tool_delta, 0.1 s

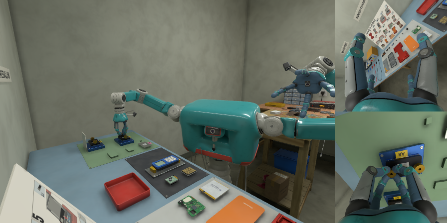R -288 321 958, 1 100 0, -34 0 -94, 12, tips 0 -12 122, 13 0 123, 0 14 123, -13 0 123. L 410 60 509, -71 38 -59, -61 9 79, 126, tips 0 73 123, 73 0 123, 0 -73 123, -73 0 123. Base. Camera 370, 0 20 98, 100 2 0

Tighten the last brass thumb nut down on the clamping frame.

R499502499499500554488t500517489i470500479m501473482r527500482 L500500501500500500500 B500500500
